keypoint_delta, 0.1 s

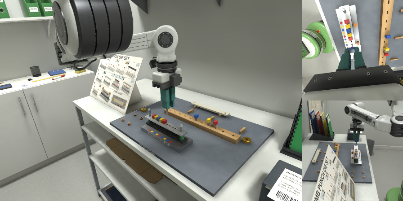R 41 283 610, 0 100 0, 76 0 65, 15. Base. Camera 443, -3 40 92, 100 7 0

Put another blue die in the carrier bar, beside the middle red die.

R498528495511500510488500491
